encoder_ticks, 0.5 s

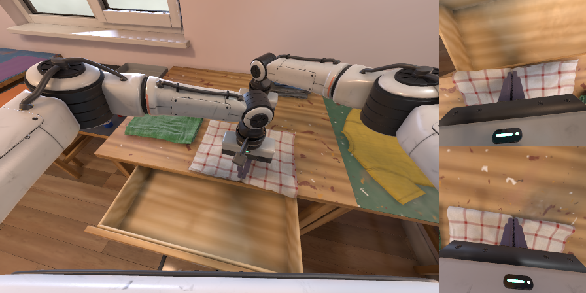R joints 90 10 -106 48 95 -73 -128, 636 -123 844, 12 -2 -99, -23 -97 -1, 3. L joints 91 0 -102 85 92 -77 71, 410 -69 845, 1 -1 -100, 23 97 0, 2. Torso joints 341. Base. Camera 147 1 1305, 63 1 -77, 1 -100 0
3070,2166,842,2599,3133,1212,589,3,3084,2051,883,3017,3093,1168,2861,2,341,0,0,2048

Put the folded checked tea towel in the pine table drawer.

3102,2187,852,2647,3123,1197,610,1,3115,2051,906,3032,3104,1139,2875,1,341,0,0,2048
